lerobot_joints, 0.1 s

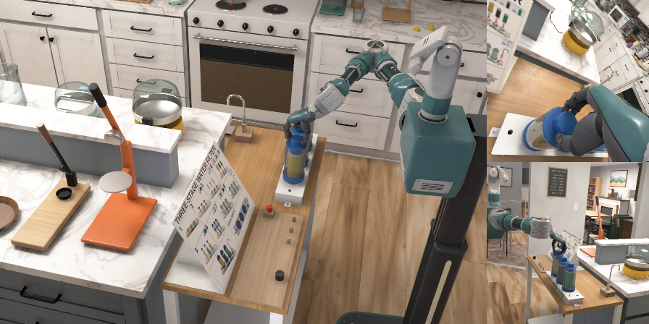R joints 98 73 -102 139 52 -87 94, 432 -235 1082, 0 1 -100, 90 -43 -1, 34, tips 15 22 124, 24 70 125, 5 71 126, -10 43 56, -22 42 51. Torso joints 792. Base. Camera 415 1377 2185, 10 -79 -60, -99 -14 2
{"j1.pos": 98.5, "j2.pos": 72.5, "j3.pos": -102.4, "j4.pos": 138.5, "j5.pos": 51.7, "j6.pos": -86.7, "j7.pos": 93.8, "grip.pos": 35, "thumb_x.pos": 14.8, "thumb_y.pos": 21.8, "thumb_z.pos": 124.3, "index_x.pos": 23.9, "index_y.pos": 70.2, "index_z.pos": 125.5, "middle_x.pos": 5.4, "middle_y.pos": 71.3, "middle_z.pos": 125.7, "ring_x.pos": -9.9, "ring_y.pos": 42.8, "ring_z.pos": 56.0, "little_x.pos": -22.0, "little_y.pos": 41.6, "little_z.pos": 50.9, "t1.pos": 791.9, "forward.pos": 0.0, "left.pos": 0.0, "turn_left.pos": 0.0}

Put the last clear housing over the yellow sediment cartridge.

{"j1.pos": 98.4, "j2.pos": 61.1, "j3.pos": -102.1, "j4.pos": 133.6, "j5.pos": 59.6, "j6.pos": -104.7, "j7.pos": 122.4, "grip.pos": 20, "thumb_x.pos": 18.0, "thumb_y.pos": 42.9, "thumb_z.pos": 119.2, "index_x.pos": 22.8, "index_y.pos": 58.5, "index_z.pos": 122.6, "middle_x.pos": 5.4, "middle_y.pos": 58.6, "middle_z.pos": 121.8, "ring_x.pos": -10.0, "ring_y.pos": 43.1, "ring_z.pos": 56.0, "little_x.pos": -21.6, "little_y.pos": 41.7, "little_z.pos": 50.8, "t1.pos": 791.0, "forward.pos": 0.0, "left.pos": 0.0, "turn_left.pos": 0.0}
